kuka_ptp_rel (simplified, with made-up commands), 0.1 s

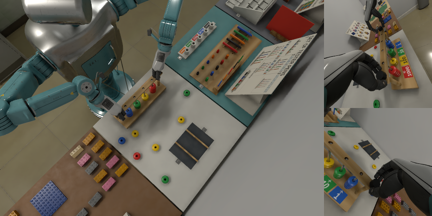R joints 145 43 -118 135 76 -67 88, 450 -144 1000, 0 0 -100, 99 10 0, 32, tips 15 23 125, 22 70 126, 4 70 125. L joints 134 55 -112 122 109 -49 -2, 449 138 1000, 0 1 -100, -44 90 1, 32, tips 15 -23 124, 21 -70 125, 4 -70 125. Torso joints 218. Base. Camera 772 -205 1882, -20 23 -95, 75 67 1

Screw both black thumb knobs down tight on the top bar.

R: PTP_REL {A1 -0.21, A2 2.86, A3 -0.98, A4 -0.88, A5 2.48, A6 5.76, A7 -12.73}
R: GRIP(31.6)
L: PTP_REL {A1 2.91, A2 -1.26, A3 -2.59, A4 3.17, A5 -8.37, A6 -0.50, A7 16.00}
